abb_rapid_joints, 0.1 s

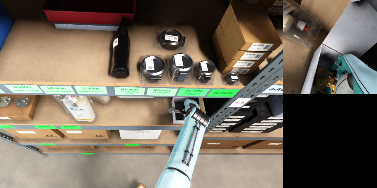R joints 84 11 8 97 12 36 -23, 460 -630 911, 0 0 -100, 49 -87 0, 30, tips 14 18 107, 15 80 110, 6 44 68, -10 41 60, -22 41 54. Torso joints 331. Camera 400 -189 1766, 30 -37 -88, -71 -70 5
MoveAbsJ [83.5,11.4,8.3,97.1,12.4,36.4,-23.0], vmax, fine, tool0;
g_MoveTo 29.7;
Set_thumb [14.2,17.5,107.5];
Set_index [15.3,80.5,109.7];
Set_middle [6.5,44.0,67.7];
Set_ring [-10.0,41.0,60.0];
Set_little [-21.8,40.7,53.7];
Set_torso [330.8];

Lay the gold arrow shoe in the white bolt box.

MoveAbsJ [83.7,11.4,8.4,97.8,12.8,35.8,-23.5], vmax, fine, tool0;
g_MoveTo 41.4;
Set_thumb [14.3,5.3,111.4];
Set_index [14.8,81.1,110.7];
Set_middle [6.5,43.4,73.1];
Set_ring [-10.1,41.6,61.9];
Set_little [-21.7,39.5,56.7];
